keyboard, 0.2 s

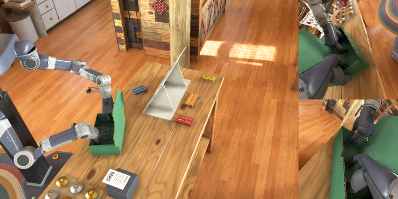R -365 1152 972, 1 100 -1, 51 0 86, 45, tips 15 16 124, 23 77 125, 6 76 125, -10 41 61, -22 40 56. L -338 1125 1128, 11 99 9, 0 -9 100, 4, tips 15 -38 125, 24 -57 126, 6 -58 125, -10 -43 54, -22 -42 50. Base. Camera 1169, -6 66 75, 100 9 0

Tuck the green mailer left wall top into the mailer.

R> x15 index 0 1 -1 L> f5 i2 x4 thumb 0 1 1 middle 0 -1 1
